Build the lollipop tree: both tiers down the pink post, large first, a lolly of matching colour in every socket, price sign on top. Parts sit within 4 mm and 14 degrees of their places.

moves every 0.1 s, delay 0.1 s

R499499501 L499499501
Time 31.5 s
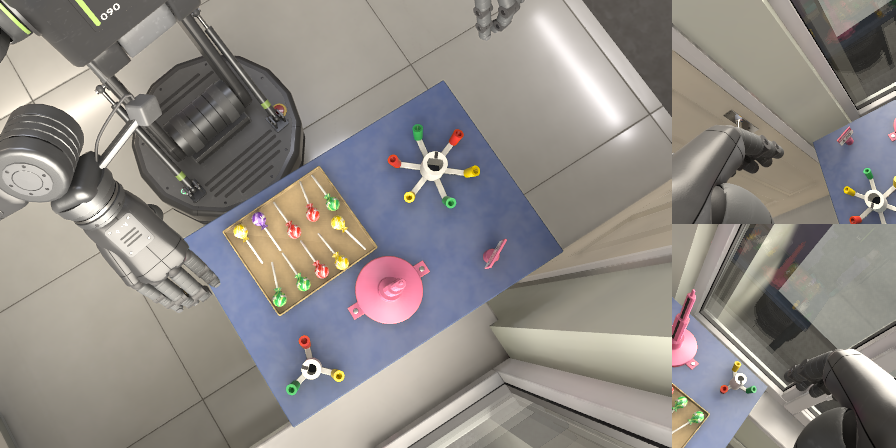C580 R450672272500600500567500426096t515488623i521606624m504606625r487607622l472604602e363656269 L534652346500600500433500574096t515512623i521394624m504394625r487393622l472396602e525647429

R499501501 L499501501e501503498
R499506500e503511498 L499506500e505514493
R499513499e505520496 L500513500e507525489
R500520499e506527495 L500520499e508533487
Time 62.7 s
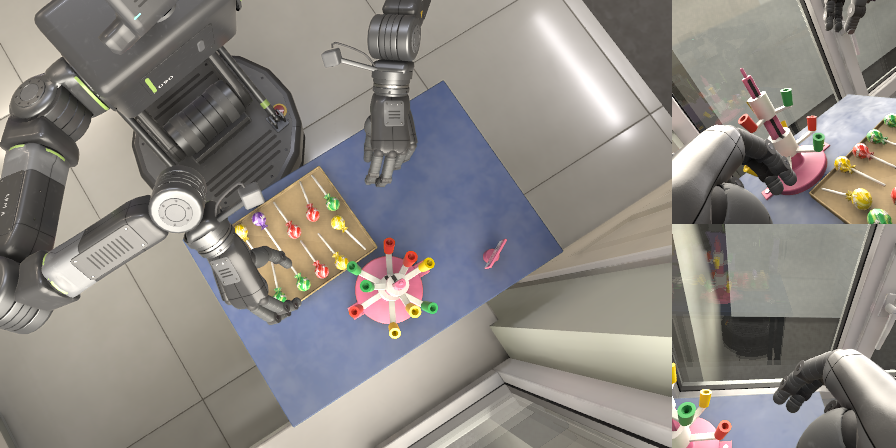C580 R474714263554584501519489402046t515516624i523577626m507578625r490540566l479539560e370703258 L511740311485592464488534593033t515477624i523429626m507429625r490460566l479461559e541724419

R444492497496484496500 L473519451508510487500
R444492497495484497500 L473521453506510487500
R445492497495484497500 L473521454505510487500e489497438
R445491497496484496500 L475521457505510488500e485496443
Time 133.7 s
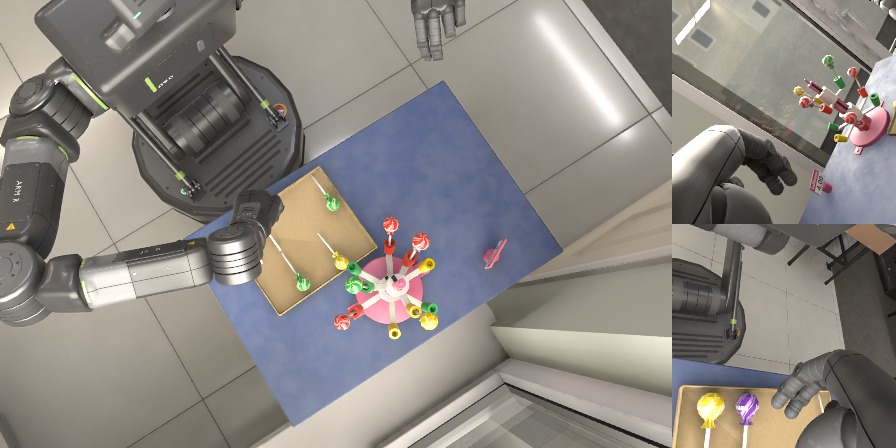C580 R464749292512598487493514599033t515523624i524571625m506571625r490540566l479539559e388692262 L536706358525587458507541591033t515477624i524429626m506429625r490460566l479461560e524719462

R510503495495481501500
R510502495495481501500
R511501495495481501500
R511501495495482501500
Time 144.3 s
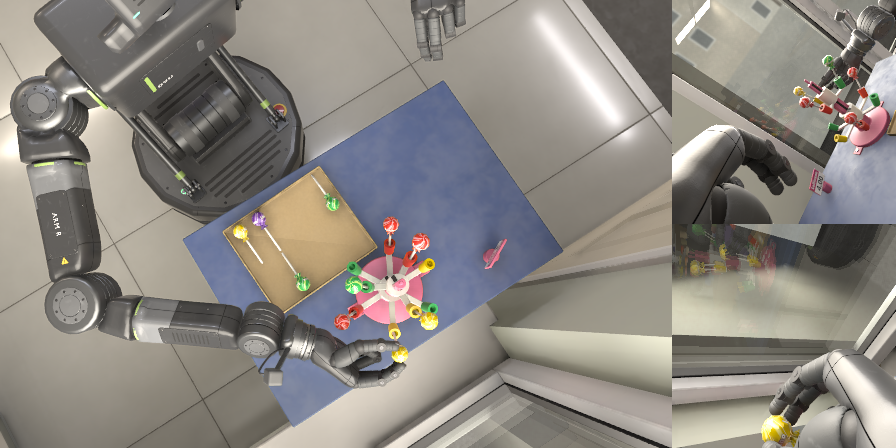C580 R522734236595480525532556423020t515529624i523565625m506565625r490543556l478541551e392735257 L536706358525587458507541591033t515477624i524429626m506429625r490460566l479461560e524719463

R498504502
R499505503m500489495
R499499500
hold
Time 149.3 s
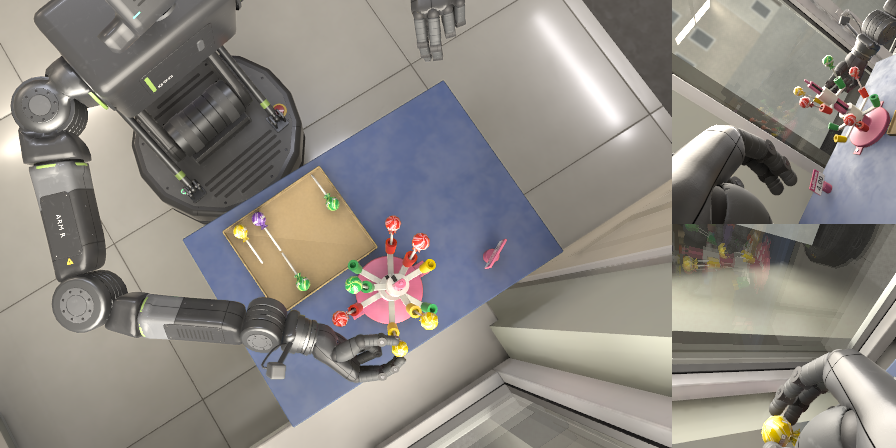C580 R523738238595480525532556423020t514529624i523564625m506564625r490543556l478541551e393740258 L536706358525587458507541591033t515477624i524429626m506429625r490460566l479461560e524719463

R500504503
hold
R499500501
hold
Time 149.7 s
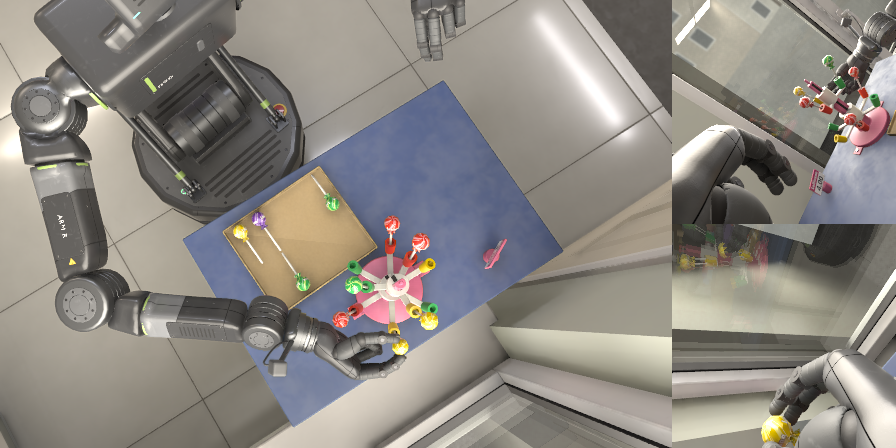C580 R523739238595480525532556423020t515529624i523564625m506564625r490543556l478541551e393742258 L536706358525587458507541591033t515477624i524429626m506429625r490460566l479461560e524719463

hold
Rt501508498i500497499m500494498
Rt501500500i500499500m500499500
Rt500499500i500501500m500501500
Rt500499500i500502500m500502500
Rt500499500i500503500m500502500
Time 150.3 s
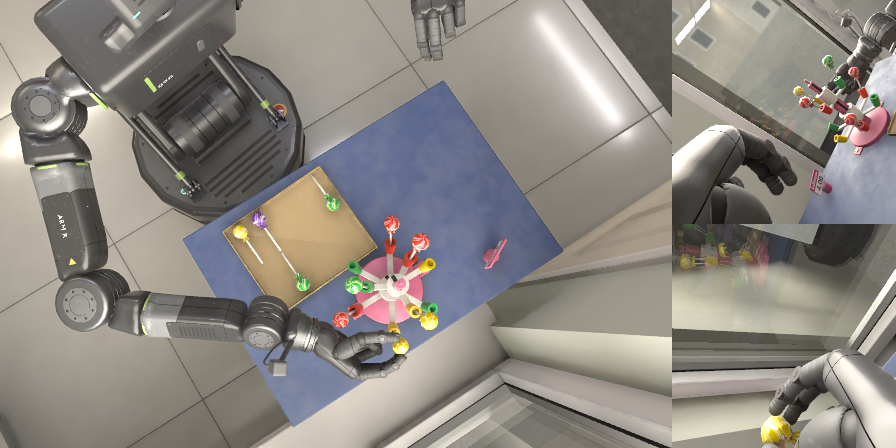C580 R523739238595480525532556423023t515527625i524565625m506565625r490543556l478541551e393742258 L536706358525587458507541591033t515477624i524429626m506429625r490460566l479461560e524719463

Rt500498500i500503500m500503500
Rt500496500i500504500m500504500r500498503l500500502
Rr500497504l500499503
Rm500502500r500498506l501498506
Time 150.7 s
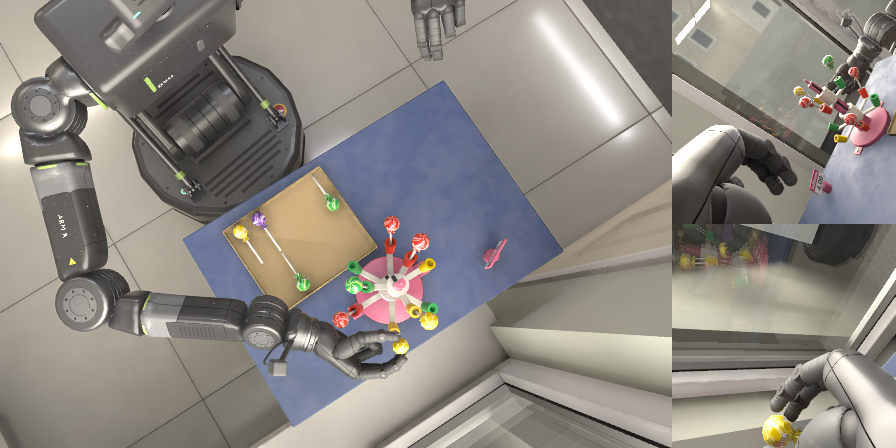C580 R523739238595480525532556423030t515524624i524569625m506570625r490542558l478541552e393742258 L536706358525587458507541591033t515477624i524429626m506429625r490460566l479461560e524719463

Ri500501500
Rl500500503
Rr500500502l500500502
Rr500500502l500500502
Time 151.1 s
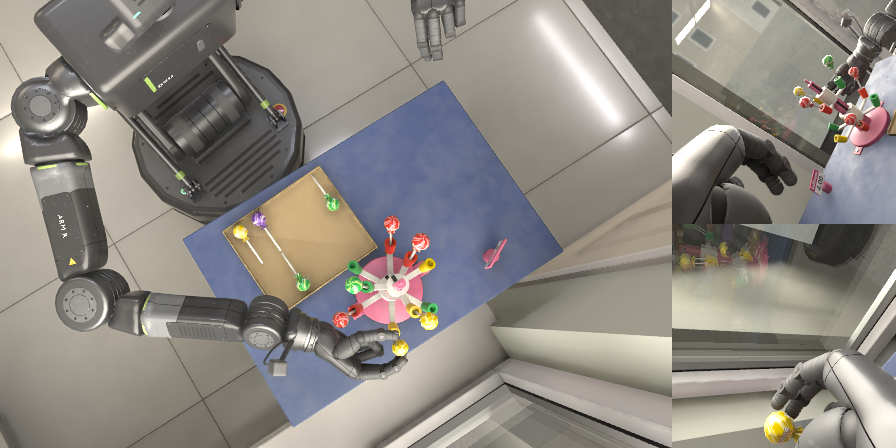C580 R523739238595480525532556423033t515523624i524571625m506571625r490540563l479539557e393742258 L536706358525587458507541591033t515477624i524429626m506429625r490460566l479461560e524719463

Rr500500502
Rr500500502
R497500500
R491501498
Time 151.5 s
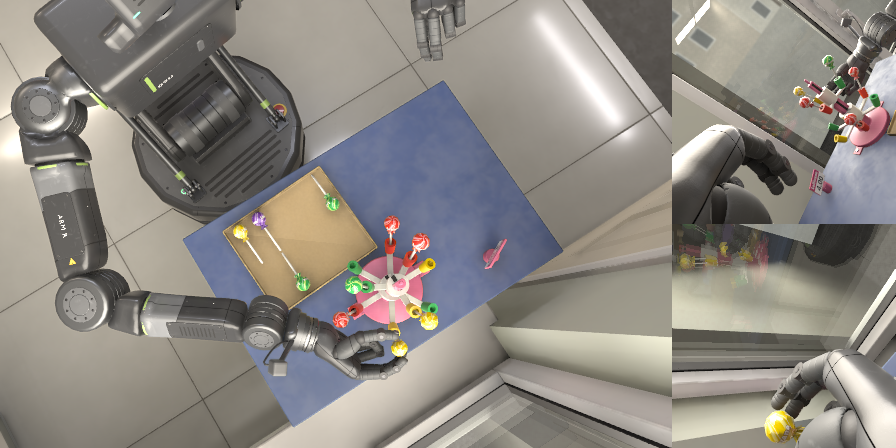C580 R523739238595480525532556423033t515523624i524571625m506571625r490540565l478539559e393742258 L536706358525587458507541591033t515477624i524429626m506429625r490460566l479461560e524719463

R483502497
R473499498497498502500
R469495502493495504500
R472489508489492506500
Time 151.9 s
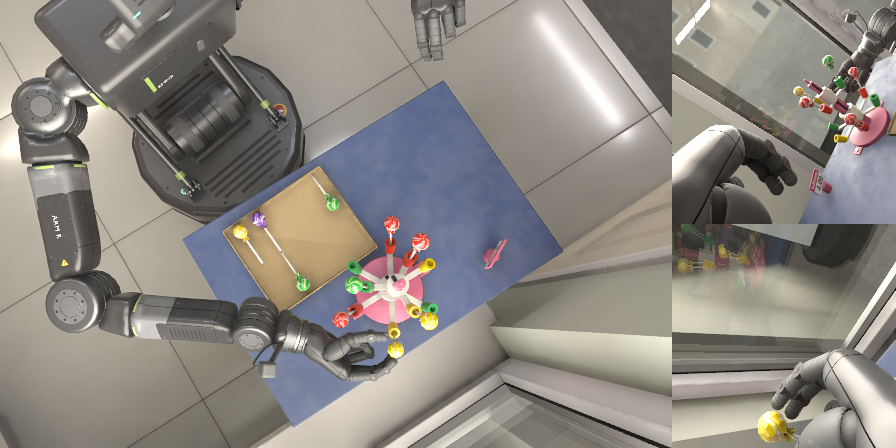C580 R517740238595482526532555423033t515523624i524571625m506571625r490540566l478539559e387741257 L536706358525587458507541591033t515477624i524429626m506429625r490460566l479461560e524719463

R479486514487491508500e479453494
R482483517485490509500
R483482517485490510500
R483484517485490510500
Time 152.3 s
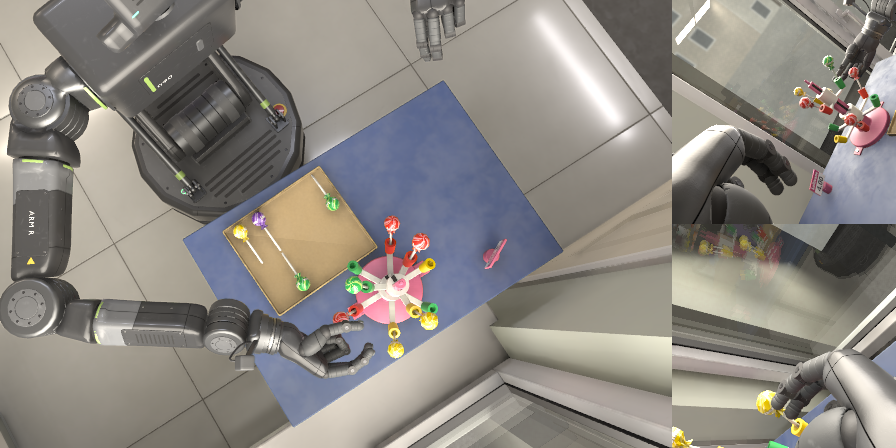C580 R507735244591500541537543418033t515523624i524571625m506571625r490540566l478539559e376719255 L536706358525587458507541591033t515477624i524429626m506429625r490460566l479461560e523718463

R483483517485491509500
R482485517485491509500e491455509
R483486518485490509500e490467509 Le501500499
R484488520485490509500e490482506
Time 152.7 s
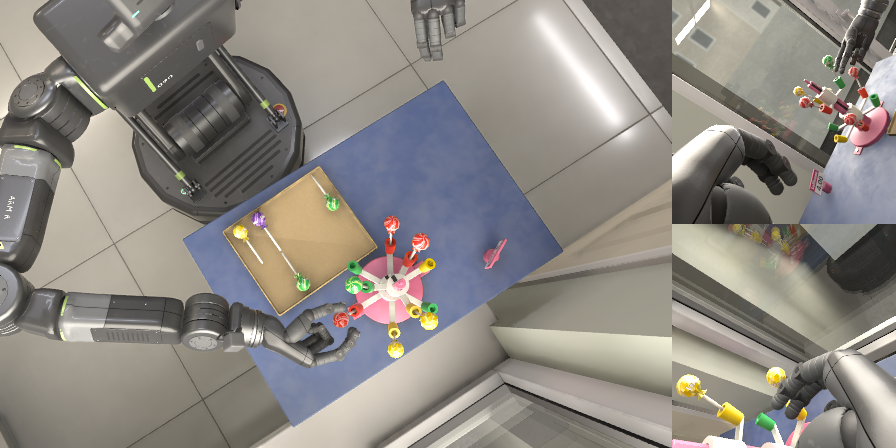C580 R500730250584521550543531415033t515523624i524571625m506571625r490540566l478539559e371700258 L536706358525587458507541591033t515477624i524429626m506429625r490460566l479461560e524719462

R484488522485490509500e488491504
R483490522485490509500e487495503
R484490521485489508500e490492504
R485492522485489508500e492492504
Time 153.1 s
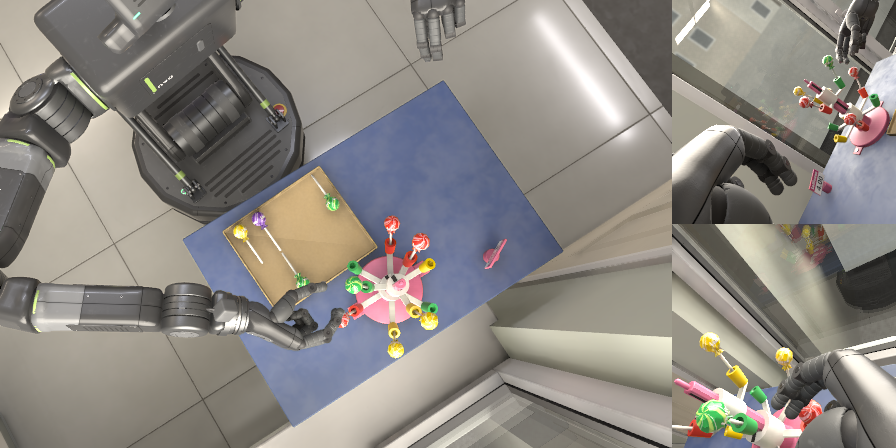C580 R493726259573542554551519416033t515523624i524571625m506571625r490540566l478539559e366696260 L536706358525587458507541591033t515477624i524429626m506429625r490460566l479461560e524719462

R484493522485490509500
R484494523485490509500
R485494523485489508500
R486497523485489508500
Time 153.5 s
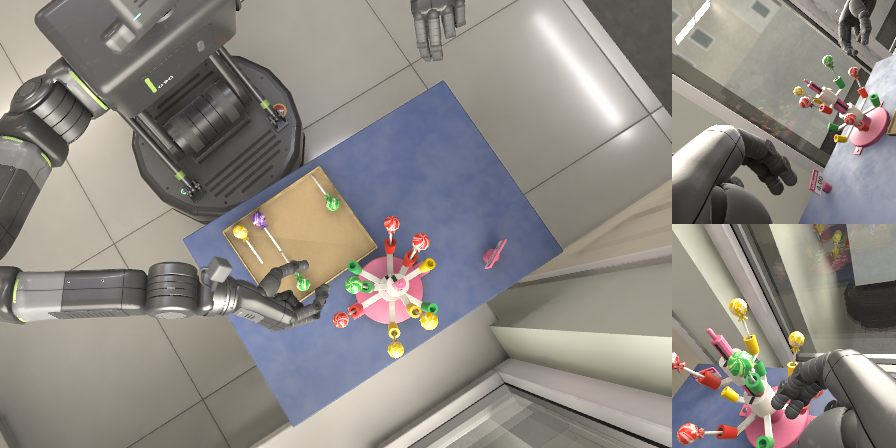C580 R487725267561559553560509421033t515523624i524571625m506571625r490540566l478539559e364693261 L536706358525587458507541591033t515477624i524429626m506429625r490460566l479461560e524719462

R486499523485490508500
R487500524485490508500
R487502524486490509500e502486506
R488503525486489509500e504485506
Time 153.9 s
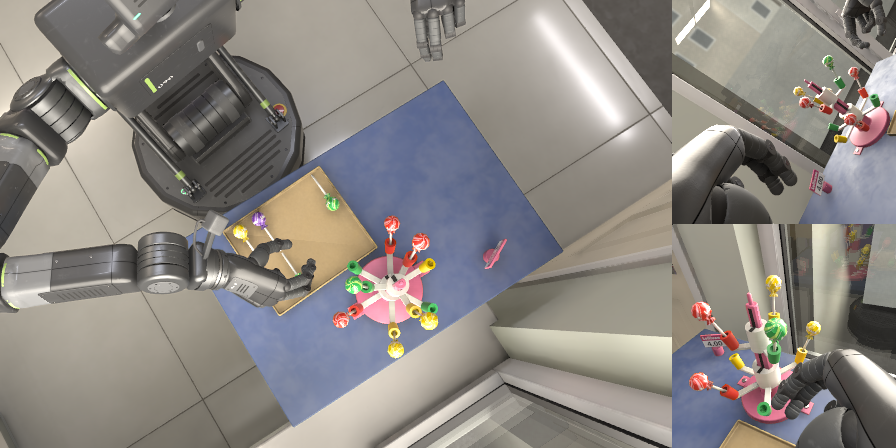C580 R481725276545576546571501429033t515523624i524571625m506571625r490540566l478539559e363690263 L536706358525587458507541591033t515477624i524429626m507429625r490460566l479461560e524719462

R488505524486489508500e505486506
R489507525485489508500
R489508524485489508500
R490509525486489509500
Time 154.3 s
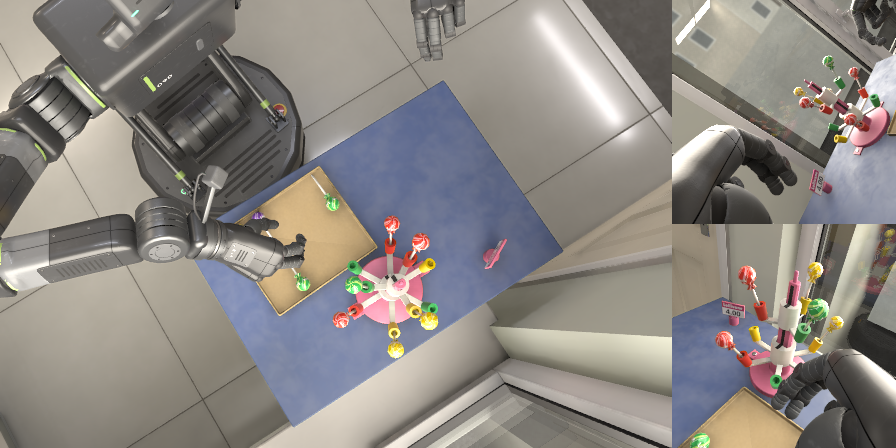C580 R476728286529589535581497441033t515523624i524571625m506571625r490540566l478539559e365684266 L536706358525587458507541591033t515477624i524429626m506429625r490460566l479461560e523718463

R490510525486489509500
R491511525486489508500
R490512525486490508500
R491511523487490508500e518492505
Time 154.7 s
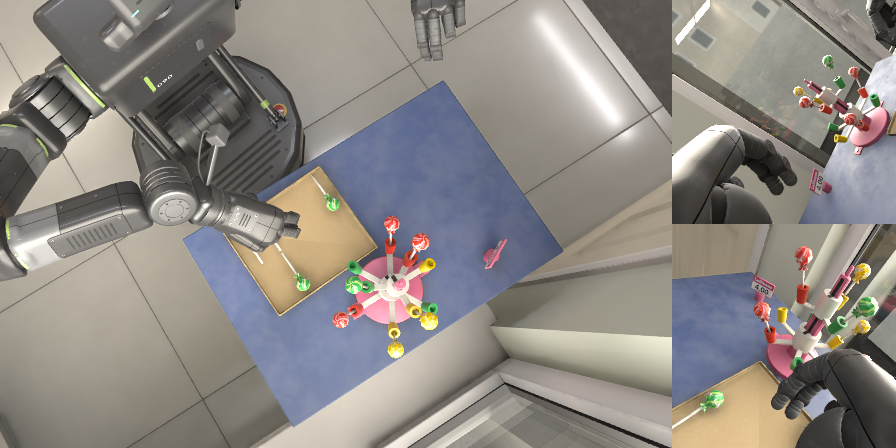C580 R472734296512598516590497457033t515523624i524571625m506571625r490540566l478539559e371677269 L536706358525587458507541591033t515477624i524429626m506429625r490460566l479461560e524718463

R491510521488491507500e518494504
R493507516491493505500
R495504511494497504500
R497502506497508502500
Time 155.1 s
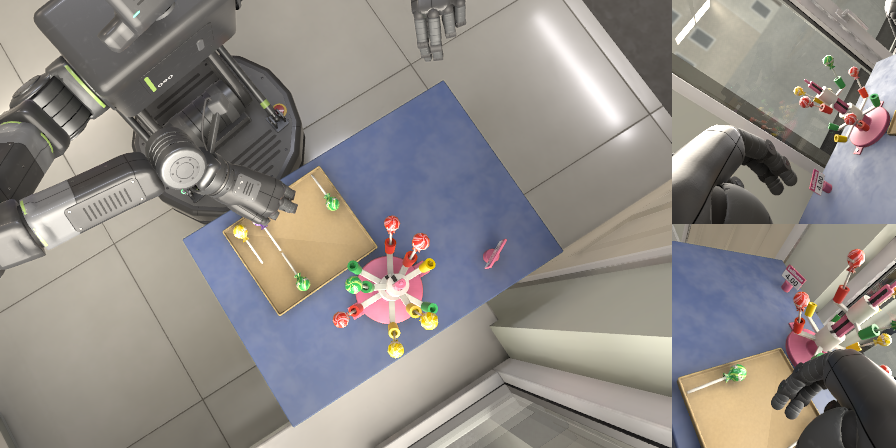C580 R469737304502600502595499468033t515523624i524571625m506571625r490540566l478539559e377674271 L536706358525587458507541591033t515477624i524429626m506429625r490460566l479461560e524718462

R498500502499521501500e518492507
R499499500500536500500
R499499500501547500500e539486518
R499499500500553500500
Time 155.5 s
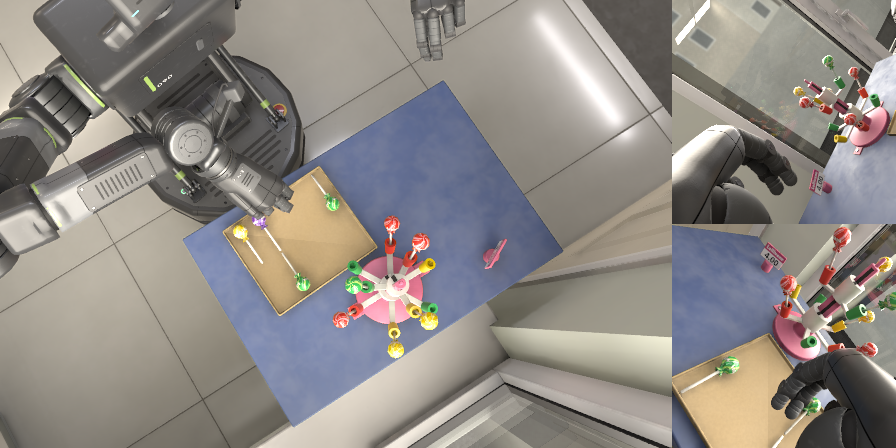C580 R468738304500600500583500443033t515523624i524571625m506571625r490540566l478539559e384670274 L536706358525587459507541591033t515477624i524429626m506429625r490460566l479461560e524718462

R499499500500554500500e547489526
R499499500500554500500e545494525
R499499500500554500500
R499499500500554501500
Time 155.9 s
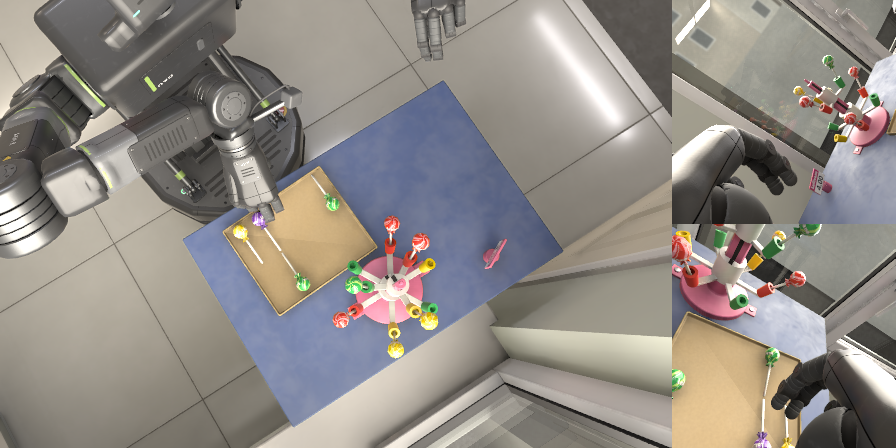C580 R468738305501600501512501401033t515523624i524571625m506571625r490540566l478539559e406665287 L536706358525587459507541591033t515477624i524429626m506429625r490460566l479461560e524718462

R498499500500554501500
R498499500500553500500e528502520
R499499500500553500500
R499499500500553500500
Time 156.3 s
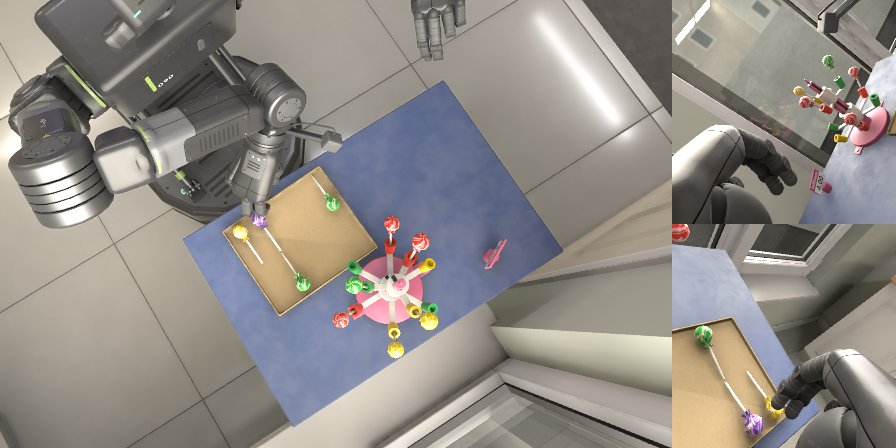C580 R468738304500600500440500420033t515523624i524571625m506571625r490540566l478539559e417666295 L536706358525587459507541591033t515477624i524429626m506429625r490460566l479461560e524718462

R499500500500554500500e516508506
R498499500500554500500
R498499500500554500500
R498499500500553500500e500512484
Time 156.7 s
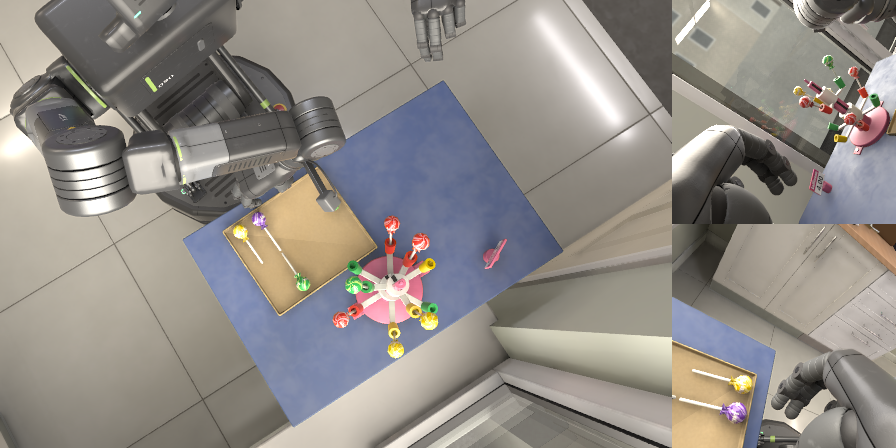C580 R468738305500600500401500484033t515523624i524571625m506571625r490540566l478539559e422669295 L536706358525587458507541591033t515477624i524429626m506429625r490460566l479461560e524718462

R499499500500553500500e493515475
R499499500501553500500e485518467
R498500499500554500500e479516467
R498499499500554500500e469512468
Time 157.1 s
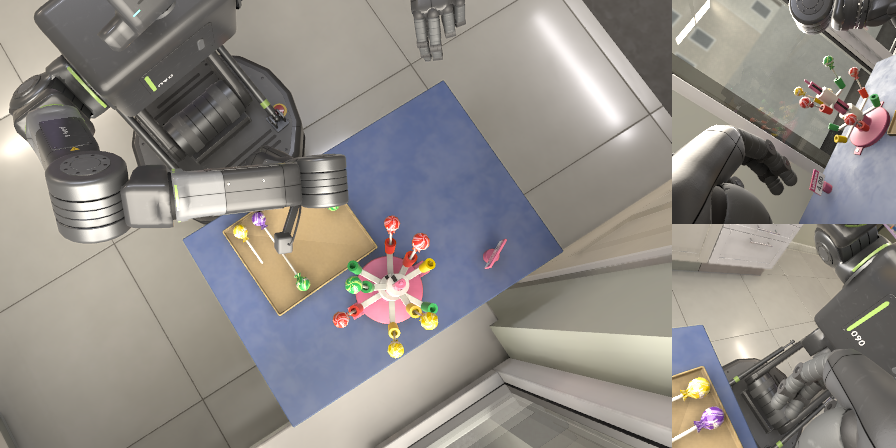C580 R469738305500600500417500556033t515523624i524571625m506571625r490540566l478539559e416675283 L536706358525587458507541591033t515477624i524429626m506429625r490460566l479461560e524718462

R498499500500552500500
R498498501500543500500
R498499501500531499500
R498502499500514498500
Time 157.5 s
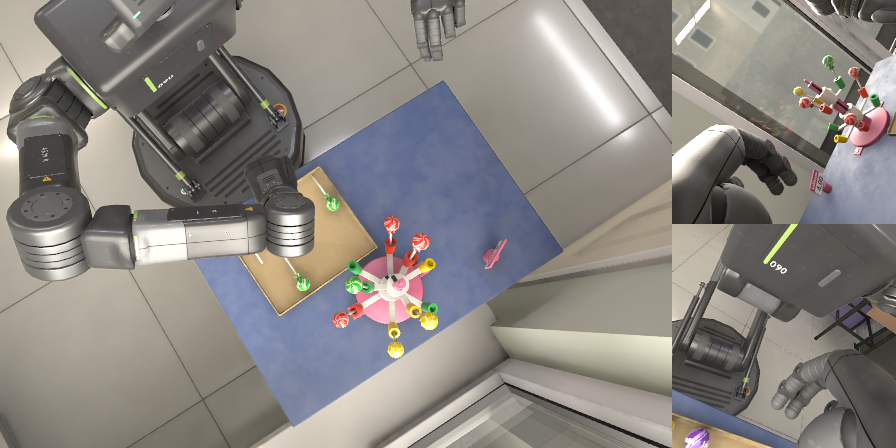C580 R468738304500600500470500595033t515523624i524571625m506571625r490540566l478539559e404675276 L536706358525587458507541591033t515477624i524429626m506429625r490460566l479461560e524718462

R496507497500500498500
R494513495499490497500
R492517493498485495500
R491519492497482494500
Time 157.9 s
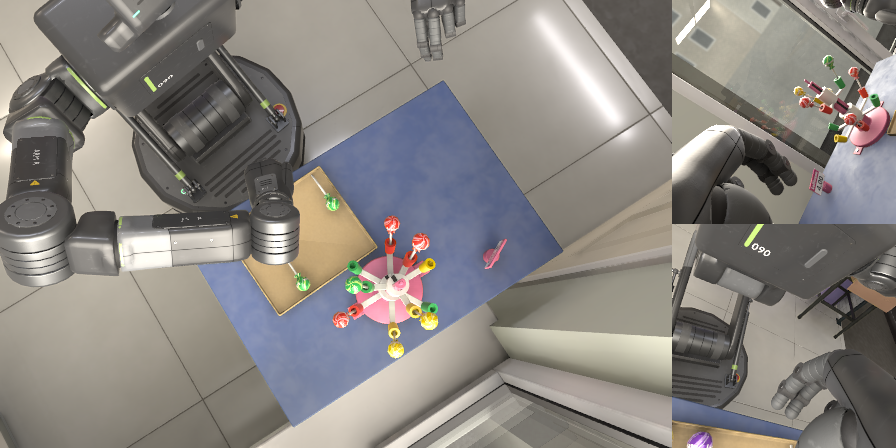C580 R467742303503600499469502595033t515523624i524571625m506571625r490540566l478539559e403677274 L536706358525587458507541591033t515477624i524429626m506429625r490460566l479461560e524718462

R490520492497481494500
R490519492497480495500e503506497
R491516493498480496500e504504499
R492512494498480498500
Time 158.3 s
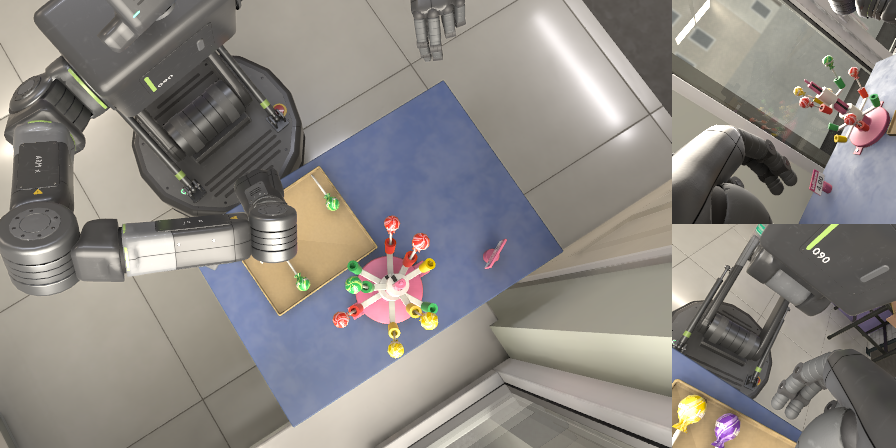C580 R464750300512599498445508583033t515523624i524571625m506571625r490540566l478539559e403679273 L536706358525587458507541591033t515477624i524429626m506429625r490460566l479461560e524719462

R492508495498480499500
R492504497498480500500
R493501498498480500500
R494499499498480501500
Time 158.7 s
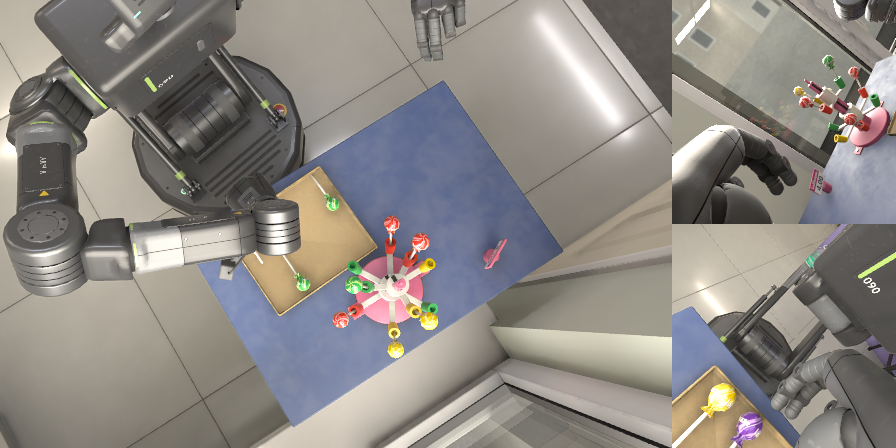C580 R461754298513599499424511564033t515523624i524571625m506571625r490540566l478539559e405681273 L536706358525587458507541591033t515477624i524429626m506429625r490460566l479461560e524719462

R494498499498481502500
R494497499498481503500
R494497499498480502500
R494497499498480502500e508496507
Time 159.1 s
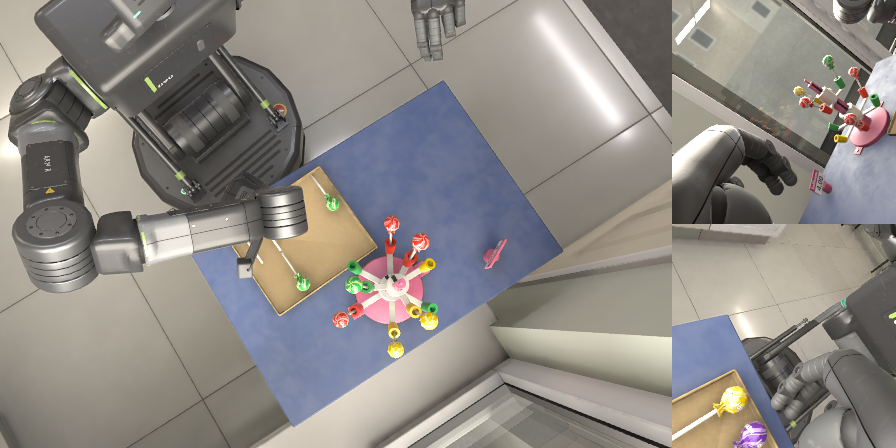C580 R459753297511599500409510540033t515523624i524571625m506571625r490540566l478539559e408680274 L536706358525587458507541591033t515477624i524429626m506429625r490460566l479461560e524719462

R494497499498480502500e507491510
R495498499498480502500e506492509
R495498499498482502500e506495507
R496499500499488502500
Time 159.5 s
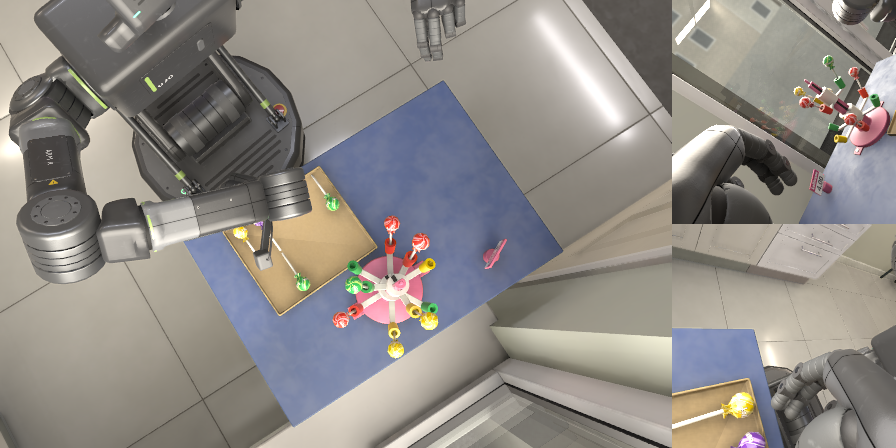C580 R457752297508600500401508512033t515523624i524571625m506571625r490540566l478539559e410678277 L536706358525587458507541591033t515477624i524429626m506429625r490460566l479461560e524718462

hold
hold
R498499500500493501500
R496499499499485501500
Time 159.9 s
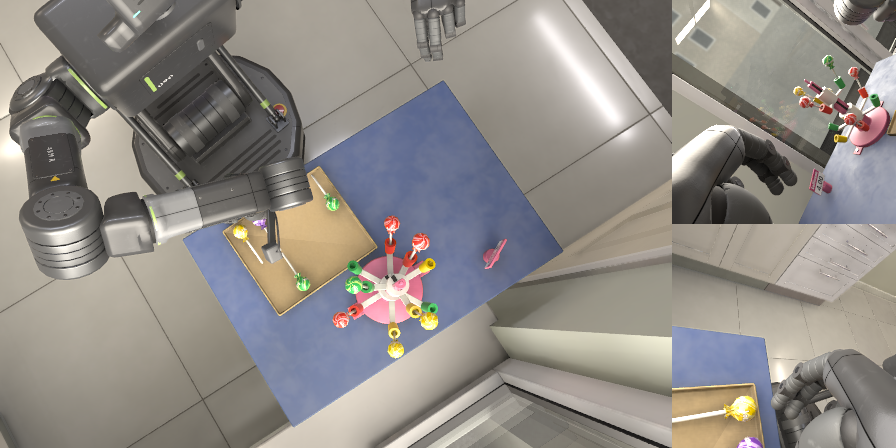C580 R457752297507600500400507504033t515523624i524571625m506571625r490540566l478539559e411677278 L536706358525587458507541591033t515477624i524429626m506429625r490460566l479461560e524718462

R495500499499480502500
R495500499499479502500
R496500499499480502500
R496500499499480502500e503497504
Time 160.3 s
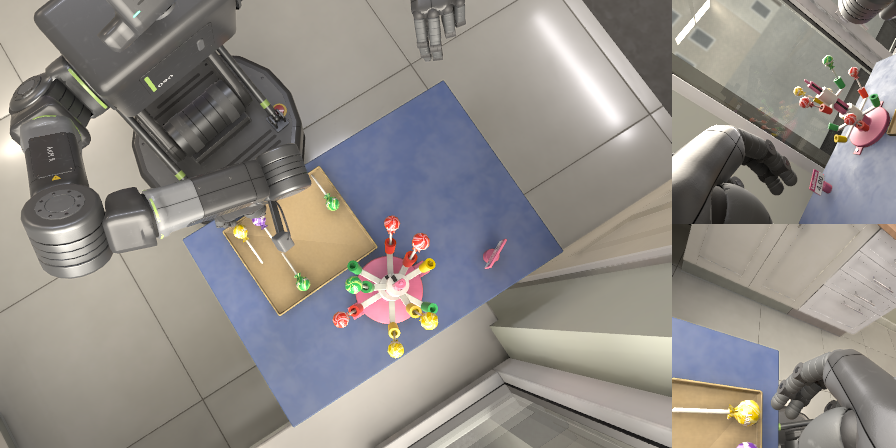C580 R455753296504600500403504476033t515523624i524571625m506571625r490540566l478539559e412677278 L536706358525587458507541591033t515477624i524429626m506429625r490460566l479461560e524718462

R497501499499480502500e503497504
R497502499499480502500
R497502498499481502500
R497502498499481502500
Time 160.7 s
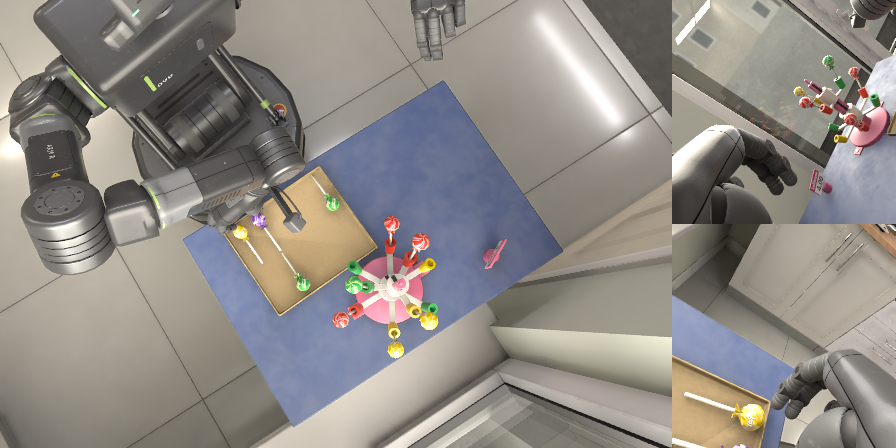C580 R454753296501600500413500450033t515523624i524571625m506571625r490540566l478539559e412677279 L536706358525587458507541591033t515477624i524429626m506429625r490460566l479461560e524718463

R497502498499480502500
R497502498499480503500
R497502498499480503500
R497503499500480502500e497498500
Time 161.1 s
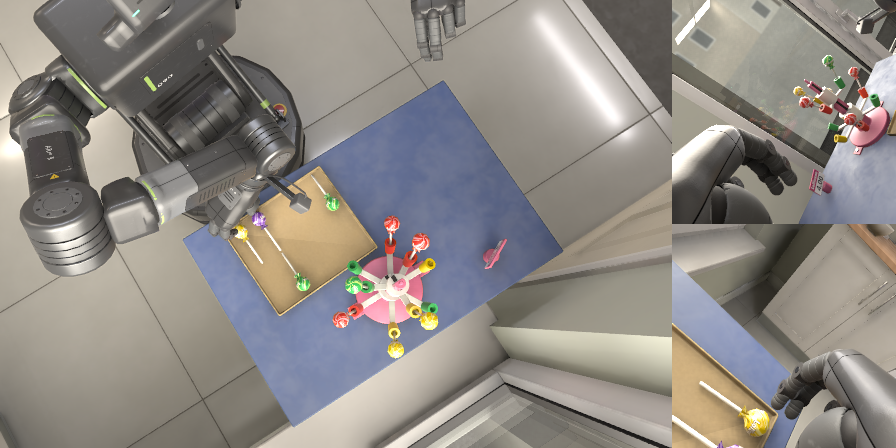C580 R454755295497600498431497428033t515523624i524571625m506571625r490540566l478539559e411677278 L536706358525587458507541591033t515477624i524429626m506429625r490460566l479461560e524718463

R497503499500481502500
R497501499499483502500e496492504
R498500499499487501500e497490507
R498500500500492501500e498490507
